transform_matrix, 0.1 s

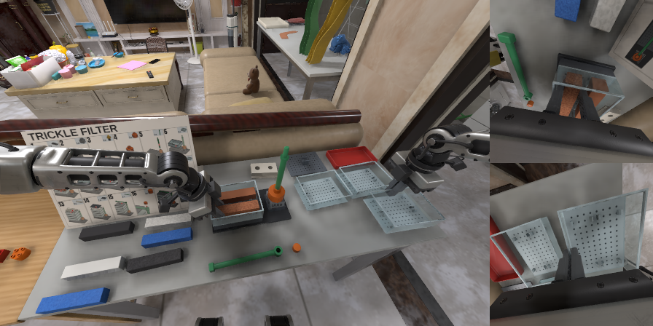R 422 -463 842, 0 0 -100, -99 -12 0, 3. L 378 64 833, 6 -36 -93, 99 15 0, 28. Base. Camera 119 -2 1314, 67 -2 -74, -3 -100 0
right matrix: 0.118 -0.993 0.000 0.422 -0.993 -0.118 -0.001 -0.463 0.001 0.000 -1.000 0.842; gripper: 0.003
left matrix: -0.142 0.988 0.059 0.378 0.918 0.154 -0.365 0.064 -0.369 0.003 -0.929 0.833; gripper: 0.028
base: 0.000 0.000 0.000

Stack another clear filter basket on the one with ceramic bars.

right matrix: 0.117 -0.993 -0.003 0.422 -0.993 -0.117 0.000 -0.463 0.000 0.003 -1.000 0.863; gripper: 0.000
left matrix: -0.142 0.988 0.059 0.378 0.920 0.153 -0.361 0.064 -0.366 0.003 -0.931 0.834; gripper: 0.000
